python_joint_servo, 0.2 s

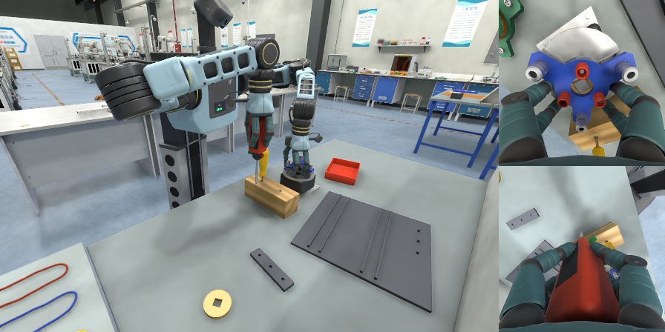R joints 108 65 -86 125 -71 102 112, 369 -224 256, 0 1 -100, -65 76 1, 16, tips 19 -15 129, 19 17 130, -19 19 131, -19 -17 130. L joints 103 11 -112 92 -75 70 25, 432 -17 95, -3 -2 -100, 63 -77 0, 58, tips 18 37 131, 19 -37 131, -19 -36 131, -19 35 131. Torso joints 670. Base. Camera 612 -778 476, -39 81 -44, 90 44 2
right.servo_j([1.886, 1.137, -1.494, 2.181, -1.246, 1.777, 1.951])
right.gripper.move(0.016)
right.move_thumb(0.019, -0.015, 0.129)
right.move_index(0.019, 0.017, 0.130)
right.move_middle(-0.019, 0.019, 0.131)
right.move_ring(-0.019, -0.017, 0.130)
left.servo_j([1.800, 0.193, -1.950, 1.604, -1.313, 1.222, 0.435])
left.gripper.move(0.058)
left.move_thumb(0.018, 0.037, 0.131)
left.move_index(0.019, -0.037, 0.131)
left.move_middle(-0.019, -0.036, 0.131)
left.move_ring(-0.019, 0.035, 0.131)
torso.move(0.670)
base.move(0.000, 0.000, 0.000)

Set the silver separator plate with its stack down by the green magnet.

right.servo_j([1.888, 1.137, -1.492, 2.180, -1.244, 1.779, 1.951])
right.gripper.move(0.001)
right.move_thumb(0.018, 0.012, 0.114)
right.move_index(0.019, -0.024, 0.101)
right.move_middle(-0.018, -0.024, 0.101)
right.move_ring(-0.018, 0.024, 0.100)
left.servo_j([1.801, 0.194, -1.950, 1.605, -1.313, 1.222, 0.435])
left.move_thumb(0.019, 0.037, 0.131)
left.move_middle(-0.019, -0.031, 0.131)
left.move_ring(-0.019, 0.030, 0.131)
